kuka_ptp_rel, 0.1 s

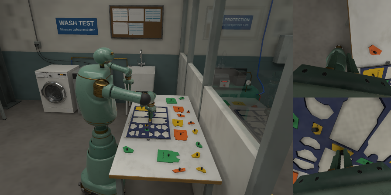R joints 86 21 -104 94 105 -87 75, 447 -69 34, 0 0 -100, -45 89 0, 11. L joints 83 100 -90 128 112 -94 -67, 291 447 125, 0 1 -100, 82 -57 -1, 26. Torso joints 365. Base. Camera 175 -1469 827, 15 91 -39, 99 -16 1

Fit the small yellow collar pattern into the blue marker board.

R: PTP_REL {A1 -0.09, A2 -0.09, A3 0.01, A4 -0.18, A5 -0.06, A6 0.04, A7 -0.09}
R: GRIP(0.0)
